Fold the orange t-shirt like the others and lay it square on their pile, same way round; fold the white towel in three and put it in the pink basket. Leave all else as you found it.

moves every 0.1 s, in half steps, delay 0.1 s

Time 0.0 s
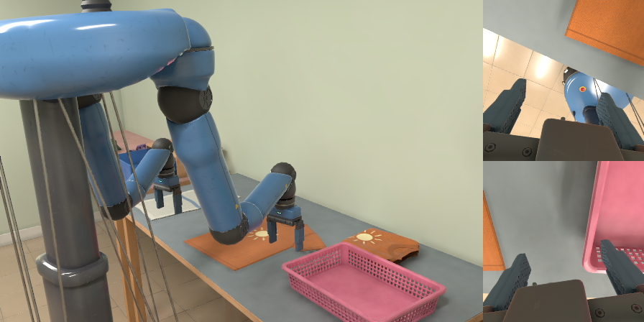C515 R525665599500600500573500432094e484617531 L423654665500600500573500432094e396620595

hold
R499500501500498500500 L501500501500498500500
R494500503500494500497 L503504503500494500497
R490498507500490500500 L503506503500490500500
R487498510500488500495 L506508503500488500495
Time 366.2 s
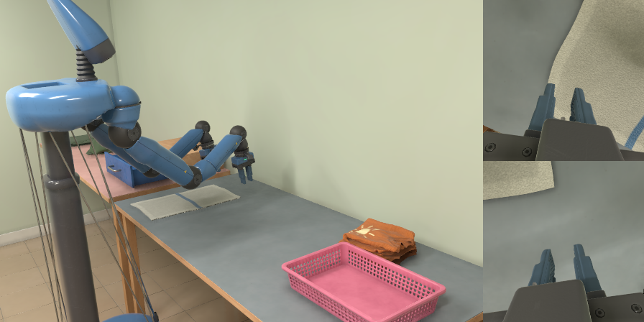C515 R493667780510599510581486557028e438637718 L456668831519598496428511432024e385645792

R462526552493502508500 L480522544503512514500
R464526548493502508500 L482522541504512512500
R465524547494502506500 L483522539504512512500
R468524541494502506500 L484520535504512512500
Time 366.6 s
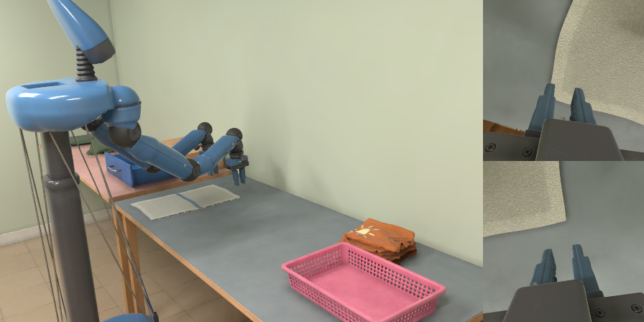C515 R485673791504600504583494556025e436631726 L452674840509600497421505439024e386641796

R474522536495502504500 L486518531504510509500
R480518530497502505497 L489516526502508508500
R482514522498502503500 L490512520503506507497
R485510517498500503500 L493508515504504505500
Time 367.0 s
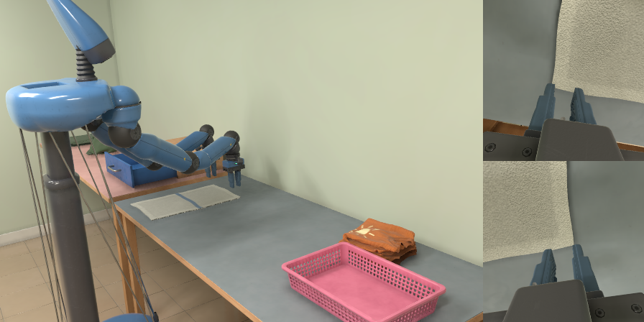C515 R481677797501600501584499555025e435626730 L449677846502600499417501444024e387639799

R490508513499500502500 L495506511502502504497
L497504505501502503497
R499500502
hold
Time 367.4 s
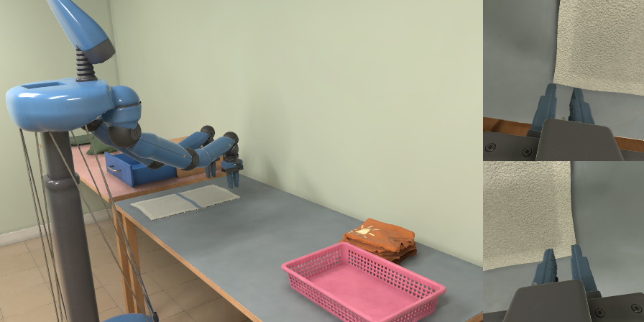C515 R479678799500600500584500555022e435623732 L448678848500600500416500446021e387638800

L501498498
hold
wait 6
R501506498 L501506498
R502516497 L500514496
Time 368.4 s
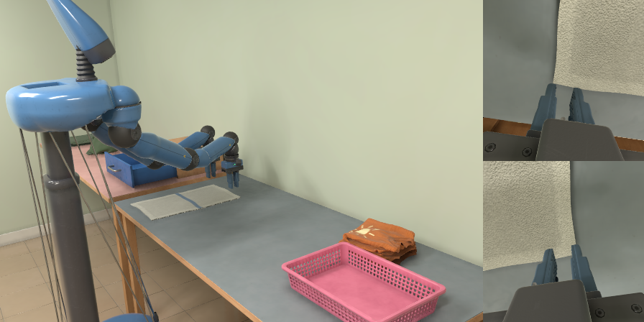C515 R479678799500600500584500555022e435623732 L449678848500600500416500446021e388638799

R503524495 L501524494
R504528493 L501528494
R504530493 L500530496498500499500
R502530492499502502500 L500528496
